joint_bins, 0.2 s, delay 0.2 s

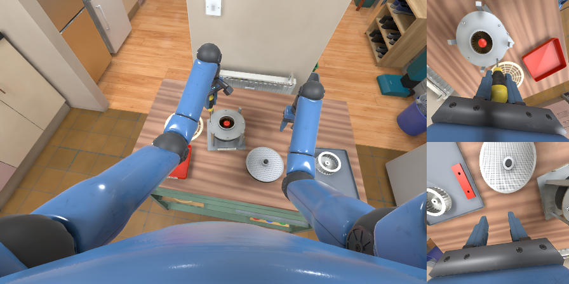R joints 15 23 89 0 -112 0, 549 -336 169, 0 1 -100, 25 97 1, 44. L joints -21 44 67 0 -111 59, 629 4 252, 0 1 -100, -61 79 1, 27. Torso joints 845. Base. Head -1 61. Camera 96 -1 873, 49 -1 -87, -2 -100 0

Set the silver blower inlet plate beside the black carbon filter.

128 128 128 128 128 128 120 128 128 128 128 128 127 1 128 128 128 128 128 128
